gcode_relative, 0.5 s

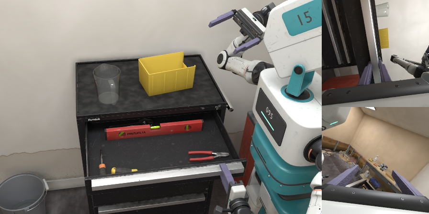R 221 -295 520, 87 49 -7, 47 -78 41, 128. L 239 -73 64, 0 -100 -1, 0 -1 100, 24. Camera 692 871 1123, -16 -78 -60, -98 18 3

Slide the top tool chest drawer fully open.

T2 G91 G1 X-0.6 Y39.1 Z0.0 A0.0 B0.0 C0.0 S0.3
